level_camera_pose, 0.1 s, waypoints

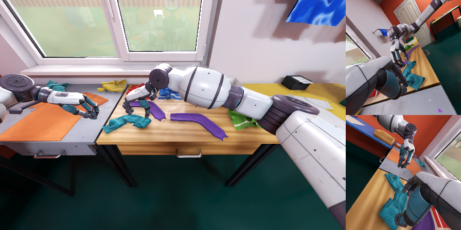R -182 401 459, -10 99 3, -97 -10 24, 70, tips 21 12 153, 30 103 154, 6 103 154. L -405 391 429, 32 94 10, -91 33 -25, 0, tips 20 -52 152, 30 -65 155, 6 -66 154. Base. Head 0 42. Camera 1224, 0 67 74, 100 0 0
R454600365490599503403490524070t500500500i500500500m500500500 L399598357532594510409533475000t500500500i500500500m500500500 B500500500 E500500

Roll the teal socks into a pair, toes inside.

R458599364475597506407475525071t500501500 L399598357532594510410534474001t501498499i499503499 E498501
